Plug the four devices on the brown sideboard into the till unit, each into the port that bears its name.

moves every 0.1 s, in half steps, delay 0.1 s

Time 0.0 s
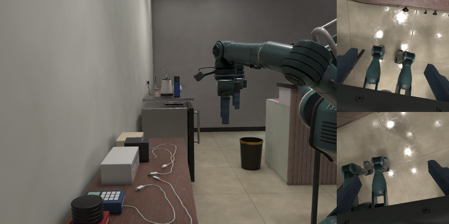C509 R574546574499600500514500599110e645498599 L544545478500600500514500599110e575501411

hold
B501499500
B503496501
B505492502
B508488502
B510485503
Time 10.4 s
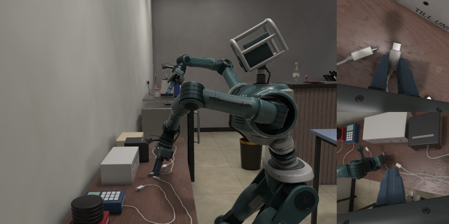C509 R499533622457576450471540587000e583502689 L482618556466594492476500597015e520526500

R572494497e554522518
R567498494500500503500e547524517
R560502492e540526515
R551506491500500503500e533526513
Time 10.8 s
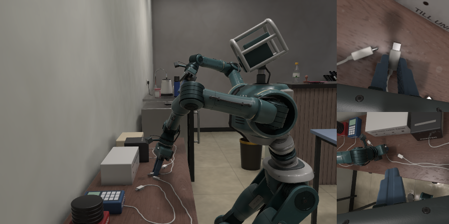C509 R514532621455575451470540587000e595507693 L482618556466594492476500597015e520526500

R546508491e526524511
R539508489500498503500e522520510
R530506492
R522506494
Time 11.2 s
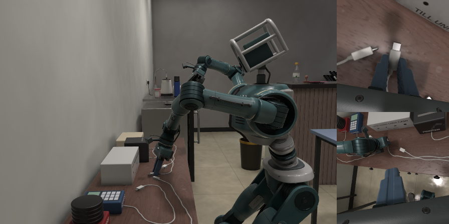C509 R524534619454573450469539587000e602513696 L482618556466594492476500597015e520526500

R516504497500498500500
R509502498
hold
hold
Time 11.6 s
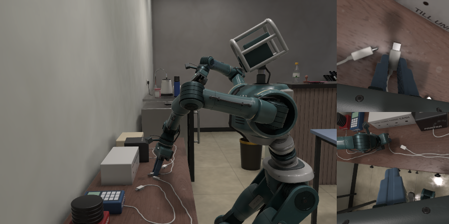C509 R527535618454573450468539586000e603515697 L482618556466594492476500597015e520526500

R500508508 L501494501
R498518518 L501484504
R495534534 L503468506500502500500
R493546546499498499500 L502456509500506500500
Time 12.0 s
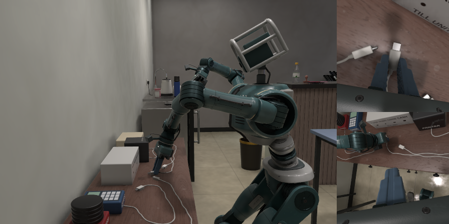C509 R526538622454573450468539586000e602522699 L483615556466594492476500597015e520524500

R495544542 L501454513499508499500
R496536531500498497500 L502460517499508499500
R496532525500498497500 L503460519501508499500e508476506
R494532529 L503462521500508500500
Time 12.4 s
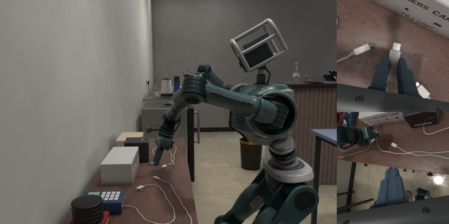C509 R525547629456573448467541585000e589551703 L483605560466594494482500598015e522519500

R489544539500498497500 L502466541500512500500
R484556544499498496500 L500474562500516500500
R472564541497498494500 L493492579500518500500
R461564532499496496500 L484512587501518501500
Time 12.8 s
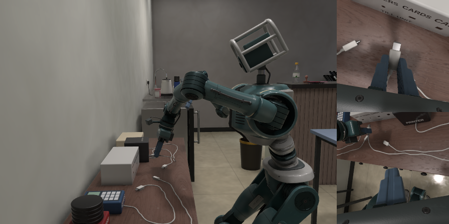C509 R521558638459574446467543584000e585572698 L483600572466594497493500600015e521518508

R448556514499496496500 L472528574501514501500
R435550494499496496500e478500496 L464534556501510501500
R425538473499496496500e449492492 L471528534
R417528456497496494500e422500479 L482518519
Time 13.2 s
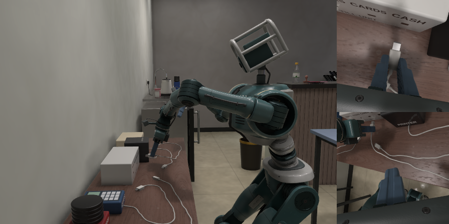C509 R508569637464575444465545582000e580574696 L477606584465594500501500600015e519526519

R415518445496496496500 L490508507
R414514437496496496500
R417510435497496497500
R417510435499498499500
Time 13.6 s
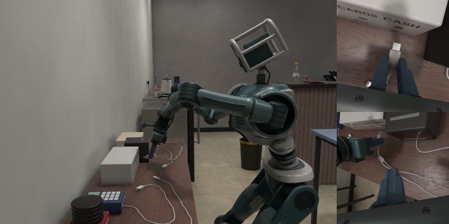C509 R490573625470575441464549580000e559577686 L475607585465594500501500600015e519527520

R417510438499498499500
R417510438
R417510438
R415510439
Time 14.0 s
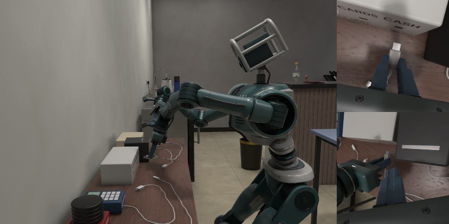C509 R474575613472575440463549579000e547578676 L475607585465594500501500600015e519527520

R414510437499502501500
R415510439
R418518442
R424530445
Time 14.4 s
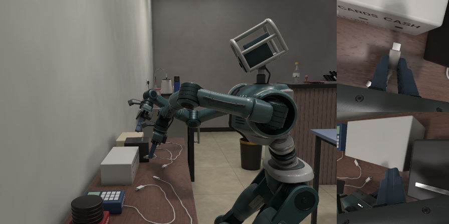C509 R457578600472575440464550579000e534575661 L475607585465594500501500600015e519527520

R439550456
R458562471
R475560485
R485546492
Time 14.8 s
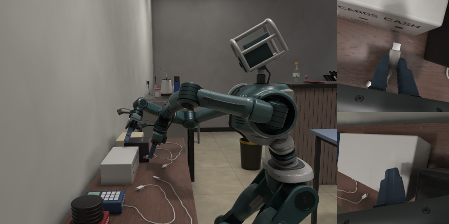C509 R445590591471575440464550579000e528574649 L475607585465594501501500600015e519527520

R490536495
R494532497
R494542497
R493552495
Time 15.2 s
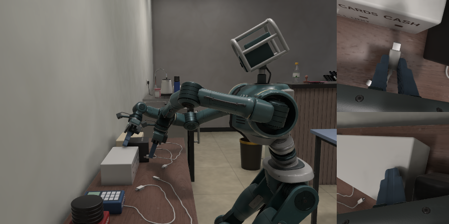C509 R444593591469573439462550578000e528576647 L476607585465594501501500600015e519527520

hold
hold
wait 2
L493504501
L490506501
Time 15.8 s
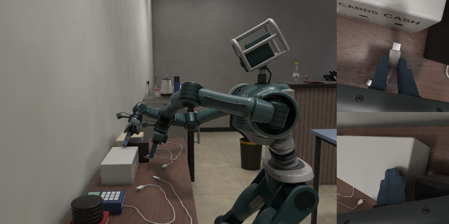C509 R444593591469572438462550578000e528576647 L476607585465594501501500600015e519527520

hold
L493506498
hold
hold
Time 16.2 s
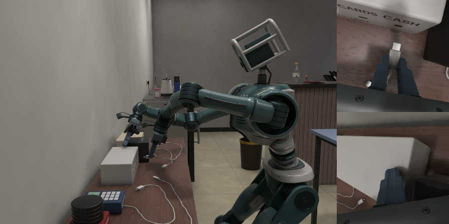C509 R444593591469572438462550578000e528576647 L475607585465594500501500600015e519528520

L483510499
L472516499500498497500
L469518498
L473516500
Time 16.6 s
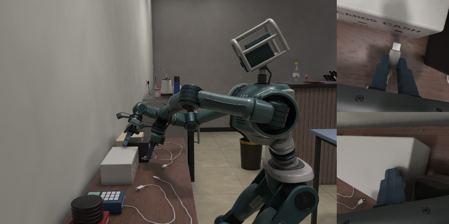C509 R444593591469572438462550578000e528576647 L472609585465594500500500600015e519530521

L477512499
L480506499
R496554496 L484504501
L486504502
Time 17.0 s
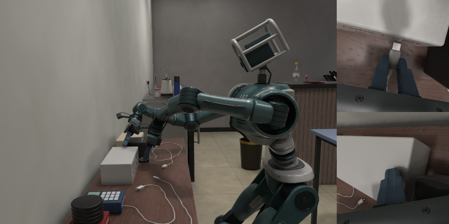C509 R444593591469572438462550578000e528576647 L469610585465594500500500600015e518532522

R497558497 L484506501
R499560496 L483506499501500499500
R502560496 L479504500501500501500
R504562496 L475504499
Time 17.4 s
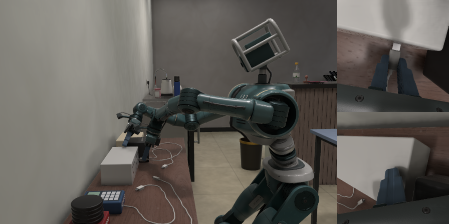C509 R444593591468572438462550578000e529576648 L467610585466594500499500600015e518533523

R507562496 L472504499501500504500
R510562496 L470504497501500507500
R513562496 L466504495501500510500
R514562495 L461502495
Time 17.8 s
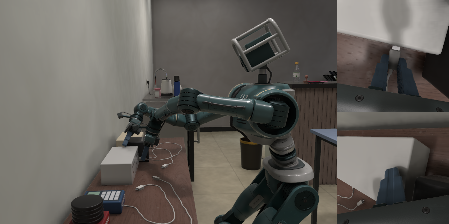C509 R444593591466571438461549578000e529578648 L466610585465594500500500600015e518534523

L456502493501500510500
R516562497 L454502493
L454502493
hold
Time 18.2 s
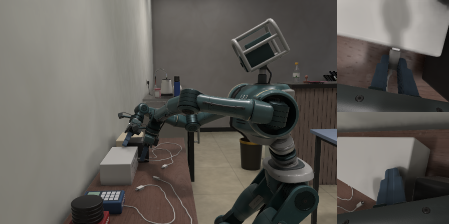C509 R443593591464570438461549578000e530578649 L465610585465594500500500600015e518534523

R517562495
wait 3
L463502495
L462502494
L463502495
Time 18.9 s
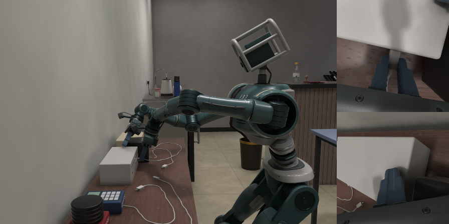C509 R443593591464570439461549578000e530578649 L465610585465594500500500600015e518534524

R516556497 L472502496501500507500
R513552496 L480502496501500504500
R511546498 L487504498501500501500
R510542499 L494504500501500499500
R507540499 L497504500
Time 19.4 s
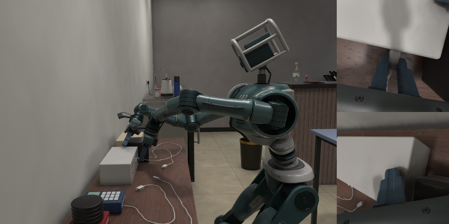C509 R443593591466571439462549578000e529577648 L465610585465594501500500600015e518534523

R506536500 L499504501500500497500
hold
hold
L500504500501500499512
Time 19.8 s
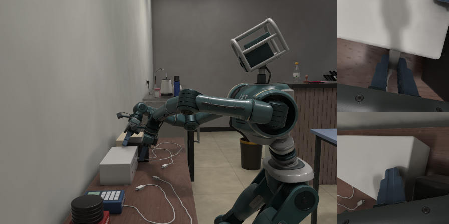C509 R443593591468572439463550578000e529577648 L465610585466594501500499600015e518534523

hold
hold
L497502500499498499500
R506534500
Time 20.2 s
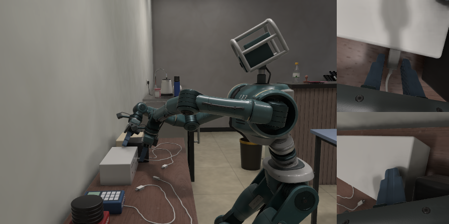C509 R443593591468572439463550578000e529577648 L465610585466594501500499600027e518534523

R506524500 L501494501
R507512499 L507480499
R506490497 L517456495500502500500
R505468490 L528442486500506500509
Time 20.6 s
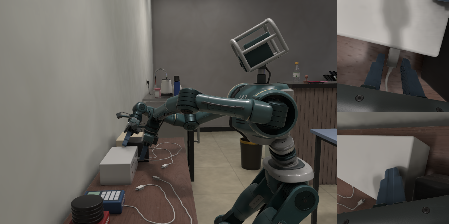C509 R444593591469574440464550579000e528576647 L466607584466594500500499600027e518530521

R501462472 L536446468500516500500e508446447
R498478453 L540460448500526500500
R496496439 L539478438499532499500
R495498432 L536488435499534499500
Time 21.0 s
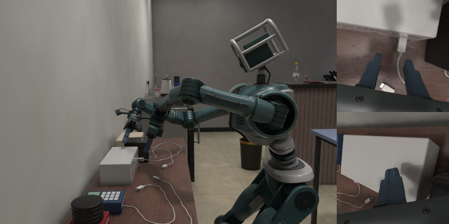C509 R444587583471574440464550579000e525572642 L474596577466594506514499599036e521521506

R497502430 L534494437499536499500
R497500428 L533494438499538499500
R496502433 L533498441499538499500
R496506439 L530500438500536500500
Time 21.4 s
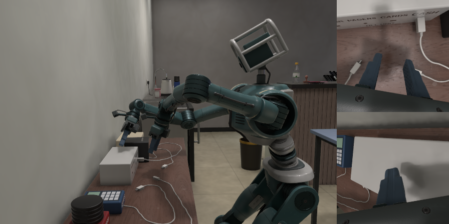C509 R443587570471574440464550579000e523571634 L480595565469594513537500593036e523519492

R498518456 L526506433500536500500
R500530476 L522516429499536499500e534514424
R500536492 L516528429499532499500e533520430
R500534497500498500500 L509534433499526499500e530526441
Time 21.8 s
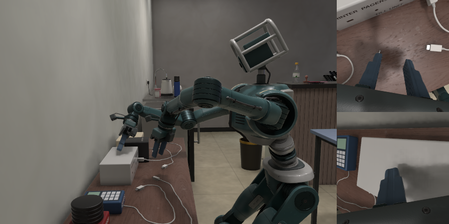C509 R443592560471574440464549579000e523571627 L487596549474594521563500577036e532523470

R500528500 L503532449499514499500
R499534501 L500524470
R499536501 L496514487
L496508496500500500500
